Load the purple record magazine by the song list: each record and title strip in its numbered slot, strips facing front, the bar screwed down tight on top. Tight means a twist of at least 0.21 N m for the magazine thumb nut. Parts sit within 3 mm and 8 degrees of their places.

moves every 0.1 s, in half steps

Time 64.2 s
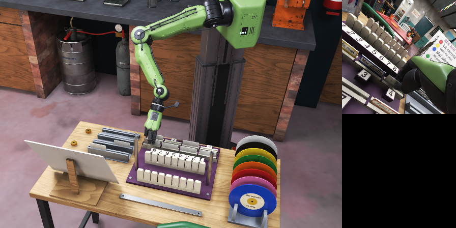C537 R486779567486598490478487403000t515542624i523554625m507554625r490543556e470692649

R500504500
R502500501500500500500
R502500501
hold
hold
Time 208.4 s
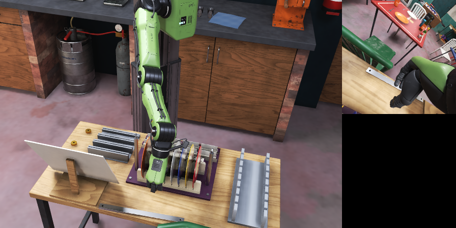C537 R496759481500598521474520406027t511504624i521545620m505547618r490540566e483695565

R499474502e503458499
hold
hold
hold
R501498498
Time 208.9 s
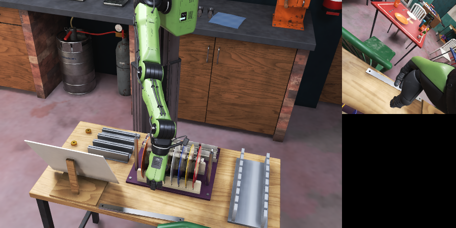C537 R496757481501598521474521406027t511504624i521545620m505547618r490540566e484690565

hold
R502498501
R505496509499498502500
R510492516501496503500
R518484528500492504500
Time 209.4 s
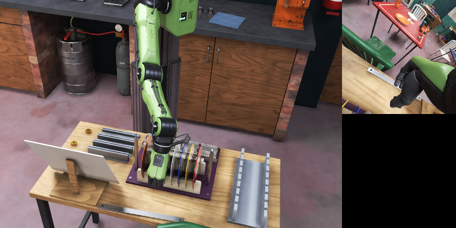C537 R497755483499598521476520405027t511504624i521545620m505547618r490540566e483693566

R523474540499490506500
R528468557497486505500
R534460569496484505500
R535456585496482505500
R537454595495478502500
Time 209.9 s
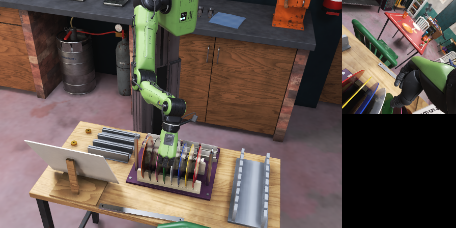C537 R505745501491598516489515402027t511504624i521545620m505547618r490540566e476708579

R537456606493476501500
R537458615492476498500
R536464621494476495500
R533468624494474493500
R531472623494474493500
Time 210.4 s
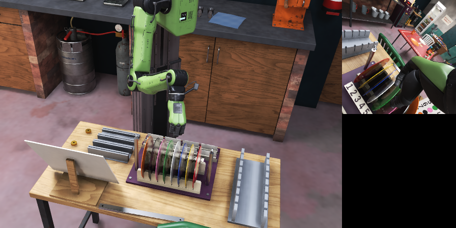C537 R512736529492599506511507401027t511504624i521545620m505547618r490540566e470720599

R528474619495474491500
R524478609498476490500
R519480595498480490500
R516484578499484493500
R513488561499486493500
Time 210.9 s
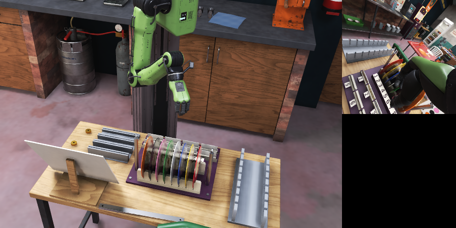C537 R517729558500600501532501405027t511504624i521545620m505547618r490540566e468727618

R509494537500490496500
R506498516
hold
hold
hold
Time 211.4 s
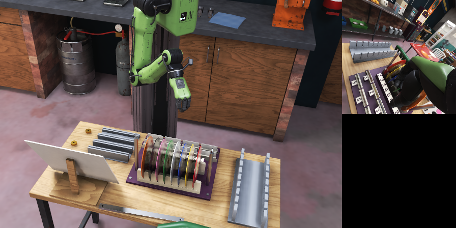C537 R518729561501600501535501406027t511504624i521545620m505547618r490540566e469728623

hold
B500500501
B503500508
B507500521
R504500497 B511500536
B515501549
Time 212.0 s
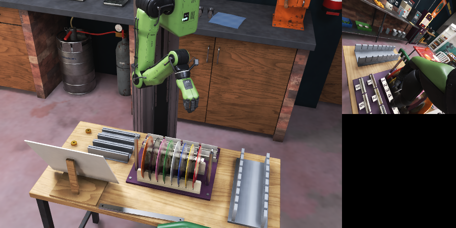C537 R529729560501600501542500409027t511504624i521545620m505547618r490540566e474728619

B518501559
B521501566
R502500501 B523501571
B523502574
B523502575
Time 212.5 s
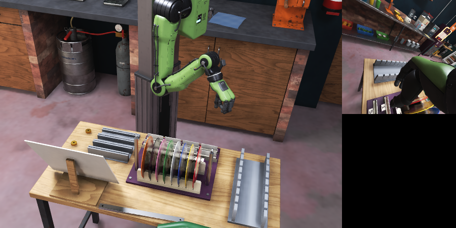C537 R566729562501600502564501423027t511504624i521545620m505547618r490540566e496728605

B522502570
B520501562
B517501553
B513501543
B509501530
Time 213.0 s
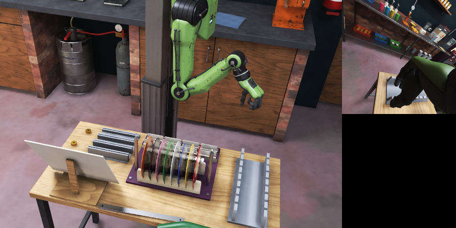C537 R594729570500600502578501438027t511504624i521545620m505547618r490540566e519728598

B505500516
R496498500 B502500502
B500500490
B499500479
B499500468
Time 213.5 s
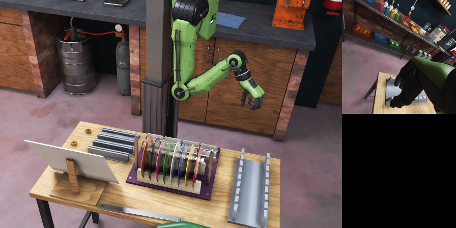C537 R592729568500600501577501436027t511504624i521545620m505547618r490540566e519728597

B499500458
R498500499 B498500449
B498500441
B498500435
B498500429
